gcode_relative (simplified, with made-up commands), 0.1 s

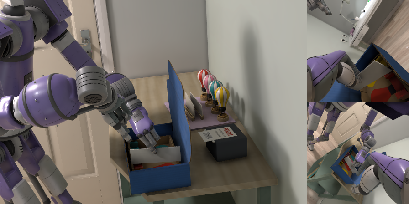R 508 -301 271, 38 17 -91, -41 91 0, 18, tips 15 24 125, 15 70 126, 6 43 74, -10 40 66. L 505 -80 100, 43 9 -90, -45 89 -12, 0, tips 14 -42 124, 17 -53 126, 6 -45 63, -10 -43 55. Base. Camera 928 -1326 815, -29 88 -39, 96 28 -9

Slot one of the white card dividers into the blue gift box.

T1 G91 G1 X0.0 Y0.0 Z0.0 A0.0 B0.0 C0.0 S17.4
T2 G91 G1 X-0.4 Y0.2 Z-1.7 A-2.0 B-0.8 C2.3 S0.0
